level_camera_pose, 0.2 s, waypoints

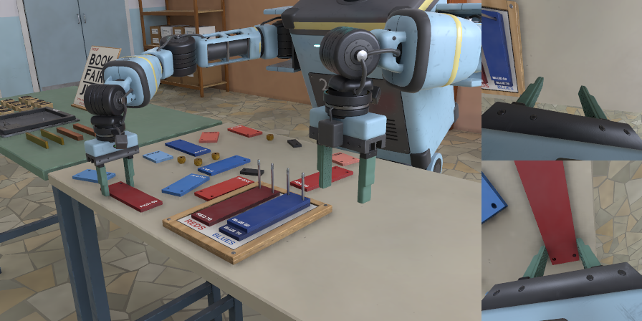R -310 420 1041, -1 100 1, -73 1 -69, 55. L 149 297 693, -1 100 0, 61 0 -80, 69. Base. Camera 434, -2 33 94, 100 5 0
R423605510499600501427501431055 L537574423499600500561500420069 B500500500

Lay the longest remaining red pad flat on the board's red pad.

R423602510499600501427501432040
